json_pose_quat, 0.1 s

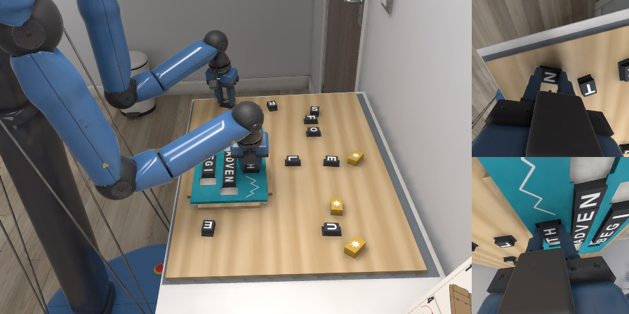R 433 38 826, 0 41 -91, -100 1 0, 33. L 358 406 815, 7 16 -98, 91 -41 0, 33. Base. Camera 443 -947 1590, -4 80 -60, 100 1 -6
{"right": {"position": [0.433, 0.038, 0.826], "rotation": [0.148, -0.688, 0.695, 0.147], "gripper": 0.033}, "left": {"position": [0.358, 0.406, 0.815], "rotation": [0.048, -0.836, -0.543, -0.073], "gripper": 0.033}, "base": [0.000, 0.000, 0.000]}

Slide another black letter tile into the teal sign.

{"right": {"position": [0.433, 0.056, 0.826], "rotation": [0.150, -0.688, 0.694, 0.149], "gripper": 0.024}, "left": {"position": [0.358, 0.406, 0.816], "gripper": 0.026}}
